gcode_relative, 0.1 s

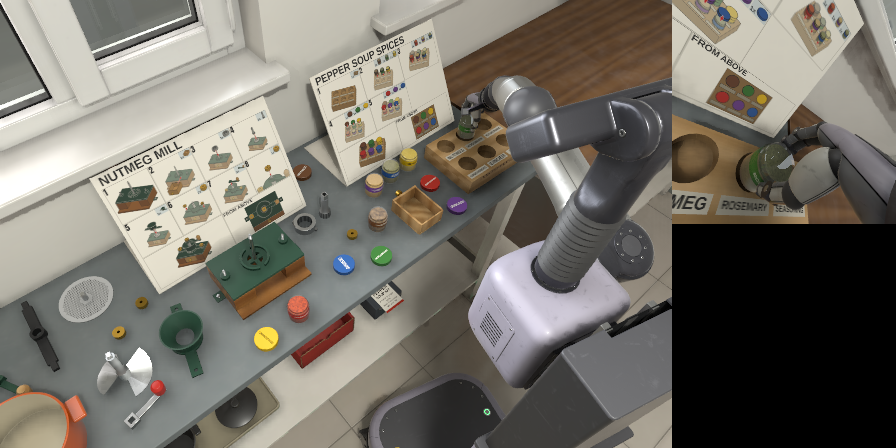R 645 -323 96, 0 0 -100, 96 -27 0, 40, tips 13 12 104, 20 65 106, 6 63 105, -8 37 46. Base. Camera -172 447 1019, 55 -25 -79, -41 -91 0

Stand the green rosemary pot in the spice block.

G91 G1 X0.1 Y0.3 Z-2.2 A0.0 B0.0 C0.0 S24.8
